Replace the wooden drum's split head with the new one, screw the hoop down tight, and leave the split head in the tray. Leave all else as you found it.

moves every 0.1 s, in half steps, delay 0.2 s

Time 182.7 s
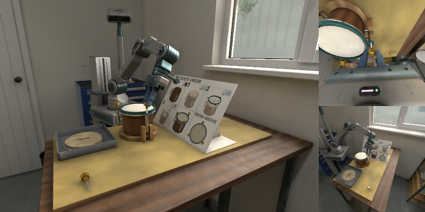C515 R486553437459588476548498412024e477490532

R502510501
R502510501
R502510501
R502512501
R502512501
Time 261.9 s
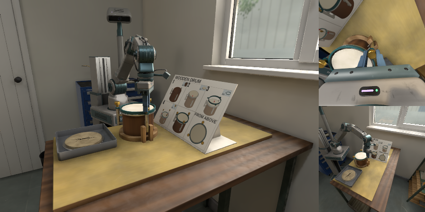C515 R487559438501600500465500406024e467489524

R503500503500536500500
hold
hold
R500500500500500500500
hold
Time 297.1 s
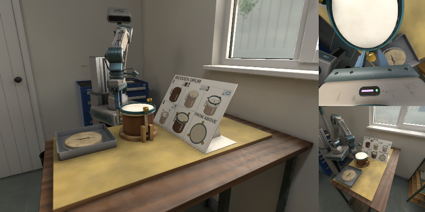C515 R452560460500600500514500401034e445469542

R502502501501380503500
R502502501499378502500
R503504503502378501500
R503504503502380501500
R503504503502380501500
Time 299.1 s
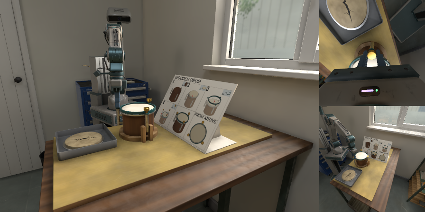C515 R451560459499600499487501599024e433467540

R503502503501622498500
R505502498499628497500
R509502495497630497500
R508504497498626499500
R506504496498624499500
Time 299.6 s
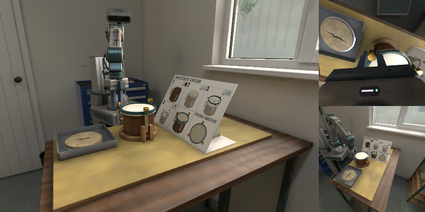C515 R451560460499600500584500555024e437467541

R504504495498624499500
R502504494498624499500
R502504494498624499500
R500504496498624499500
R500504496498624499500
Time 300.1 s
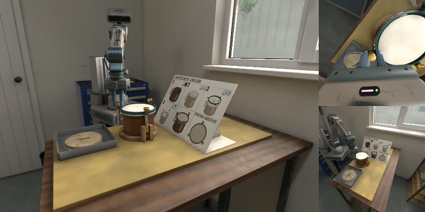C515 R452560460500600501591501459024e442468541

R497504497498624499500
R494504498498624499500
R494504500498626499500
R496506500498626499500
R497506503499624502500
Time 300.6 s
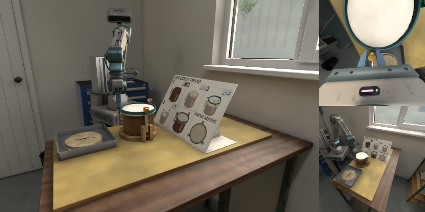C515 R452560460500600500503500400024e447469542

R497506503502624501500
R496506505502622501500
R498506506500588500500
R498506506500540500500
R499506504502512501500
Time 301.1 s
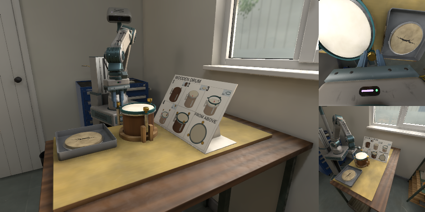C515 R452559459501600499411500455024e454471543

hold
hold
R500500500500500500500
hold
hold
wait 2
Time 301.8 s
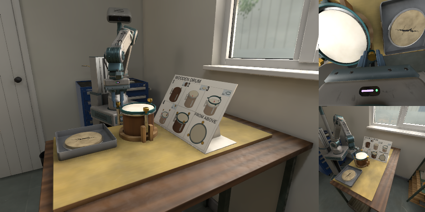C515 R452560459501600499409500458024e454471543

R499502502500502500510
R500504504
hold
R501506503501500503500
R501506503501474503500
R500506500502428501500
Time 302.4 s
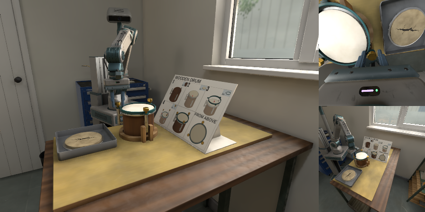C515 R452559460500600500409500459034e454471543

R497506501500394500500
R495506502499384502500
R495506502499382502500
R493506501499380502500
R491506501499380502500
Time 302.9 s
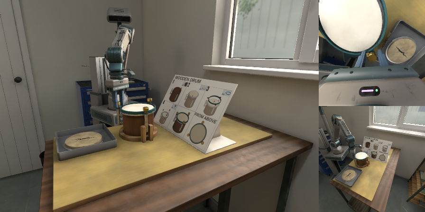C515 R453560460501600500473500404034e448469542

R491504501500380504500
R494504500501406503478
R500504500500454500500
R504506500500488500500
hold
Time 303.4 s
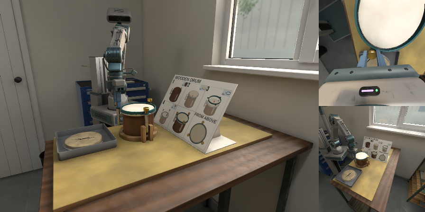C515 R451560460501600500555500417024e444468542

R504506500500526500500
R504506500500572500500
R504506500500606500500
R504506500500618500500
R504506500500620500500
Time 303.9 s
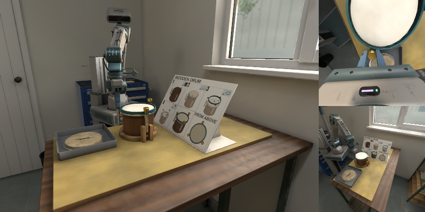C515 R451560460500600500504500400024e446469542

R505506498501620498500
R505506498501620498500
R506506496498622499500
R506506496498594499500
R506506496498548499500
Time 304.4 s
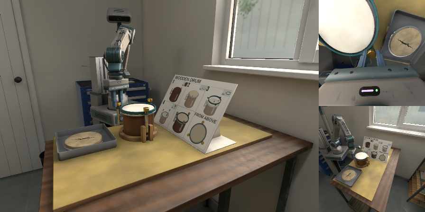C515 R451560460500600501419500441024e452470543

hold
hold
R501502498500500500500
hold
hold
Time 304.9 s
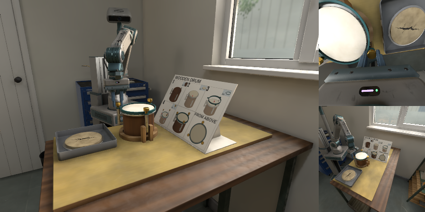C515 R451560460500600501409500459024e454471543

hold
R500500500
hold
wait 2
R500500500500500500510
R501502498
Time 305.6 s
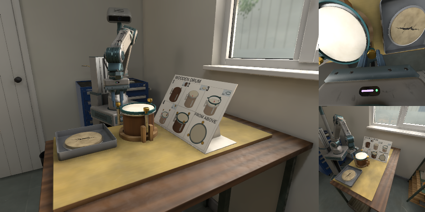C515 R451560460500600501409500459024e454471543

R501504496
R501506496497470501500
R501506496497422501500
R501506498499390502500
R497506501501380503500
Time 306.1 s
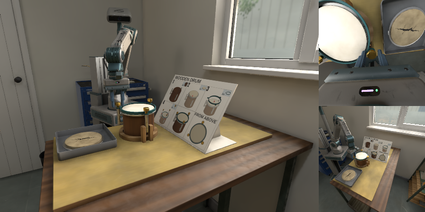C515 R452560460500600499417500445034e452470543

R495506502501378503500
R495506502499376502500
R493506501499376502500
R493506501501376503500
R497506503501378503500
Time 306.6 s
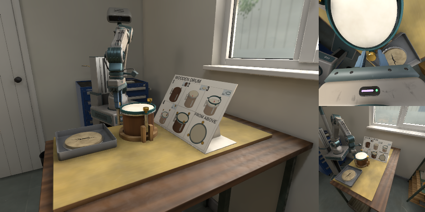C515 R452560460501600499512499401035e446469542

R503506503501378503500
R504506506501376503500
R505506504502376501500
R502506505502378501500
R502506505501378503479
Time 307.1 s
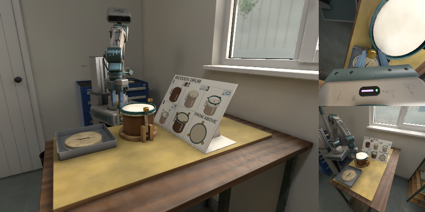C515 R451560459500600499594500467034e440468541

R499504502501408503500
R493502501501456503500
R490502503
hold
hold
